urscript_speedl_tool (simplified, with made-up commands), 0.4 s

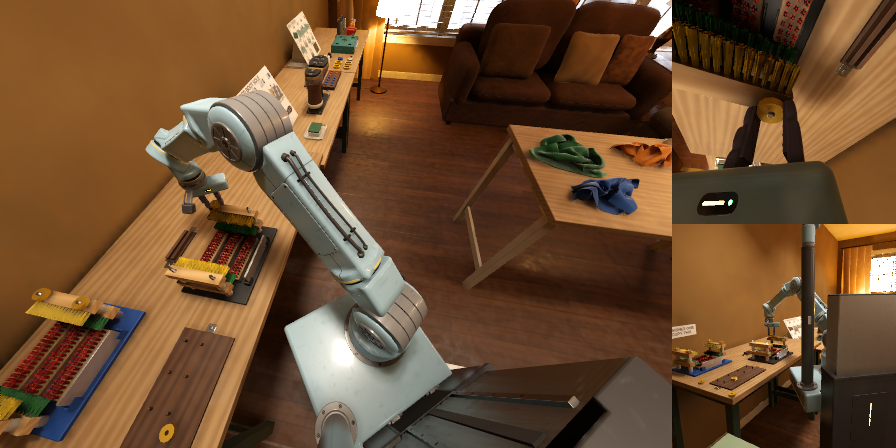R -391 525 457, 0 100 0, -93 0 -38, 27. Camera 1465, 0 81 59, 100 0 0

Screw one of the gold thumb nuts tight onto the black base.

speedl(in_tool([-0.027, -0.012, 0.000, 0.00, -0.01, 2.21]), a=5)
rq_move(252)
